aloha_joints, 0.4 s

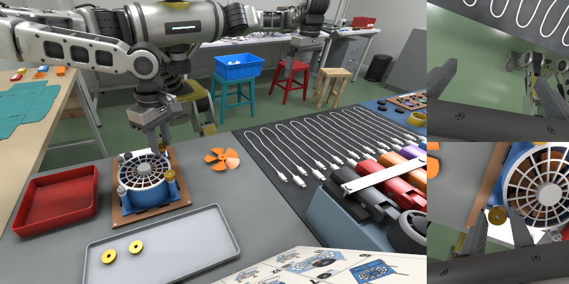R joints 105 51 -111 125 -87 77 -138, 353 -179 896, 0 0 -100, 50 -86 0, 31. L joints 124 100 -107 132 -83 106 -146, 266 381 972, 0 0 -100, 0 -100 0, 110. Torso joints 368. Base. Camera 789 -259 1223, -70 38 -60, 47 88 0
[2.163, 1.746, -1.862, 2.305, -1.445, 1.853, -2.549, 1.00, 1.832, 0.883, -1.930, 2.177, -1.521, 1.352, -2.410, 0.28, 0.368, 0.000, 0.000, 0.000]

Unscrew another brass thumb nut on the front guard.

[2.163, 1.746, -1.861, 2.305, -1.445, 1.853, -2.549, 1.00, 1.840, 0.880, -1.938, 2.174, -1.515, 1.347, -1.507, 0.28, 0.367, 0.000, 0.000, 0.000]
